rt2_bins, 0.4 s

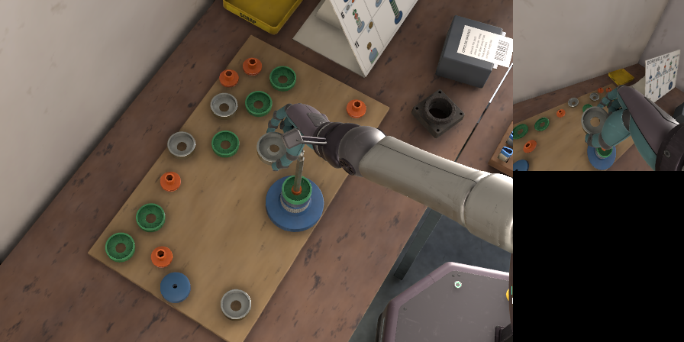R 593 -90 286, 46 16 -87, 33 -95 0, 37, tips 15 8 124, 15 75 125, 7 45 63, -10 42 56, -22 41 51. Camera 515 514 1500, 7 -41 -91, -98 -20 1

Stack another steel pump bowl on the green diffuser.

0 103 120 127 129 127 127 196 128 128 128 128 128 128 128 128 128 128 128 128 128 128 128
